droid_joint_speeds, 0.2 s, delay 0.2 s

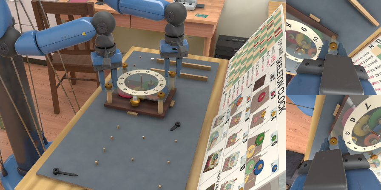R joints -17 1 106 0 -108 -109, 417 -120 101, 1 0 -100, 81 59 1, 32. L joints -18 36 55 1 -91 129, 608 31 101, 0 0 -100, 93 36 0, 32. Torso joints 818. Base. Camera 822 -965 685, -26 79 -56, 95 31 0

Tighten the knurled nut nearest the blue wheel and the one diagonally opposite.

[-0.01, 0.01, -0.02, 0.01, 0.00, -1.91, 0.66, -0.01, -0.01, 0.01, 0.00, 0.00, 1.08, 0.66, 0.000, 0.000, 0.000, 0.00]
